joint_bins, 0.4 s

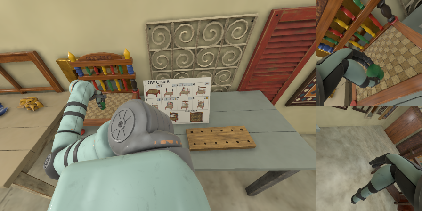R joints 58 -4 22 107 60 -164 64, 533 -212 398, -1 0 -100, 100 0 -1, 81, tips 13 -10 103, 18 89 104, 3 90 105. L joints -53 11 86 100 74 -81 30, -229 670 232, -6 2 -100, 2 -100 -2, 32, tips 12 -16 104, 20 -61 105, 5 -61 105. Torso joints 297. Base. Head 81 43. Camera 40 83 710, 6 72 -69, 99 -15 -7

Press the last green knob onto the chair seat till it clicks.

128 128 128 128 128 128 128 255 128 128 128 128 128 128 128 128 128 132 139 157 71 116 131 128 56 128 128 128 128 128 128 128 128 128 128 128 128 128 128 128
